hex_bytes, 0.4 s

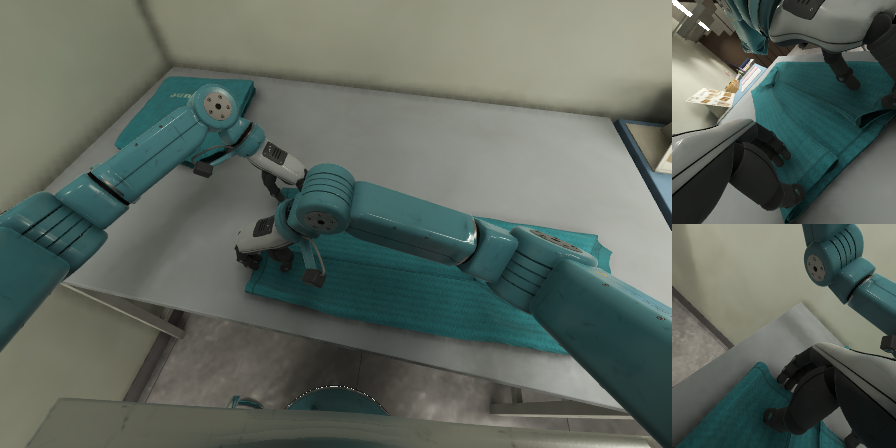R -121 462 222, -2 100 0, -98 -2 18, 38, tips 15 20 124, 21 73 125, 4 74 125. L -93 462 377, 4 100 4, -98 3 21, 38, tips 15 -20 124, 21 -73 125, 4 -73 126. Base. Head 3 56. Camera 493, 0 83 56, 100 0 0

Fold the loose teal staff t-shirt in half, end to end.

80E7DF8588008008009A480080080080080080080080080080F7EF8527E58088019B7800800800800800800800800800800800800800800
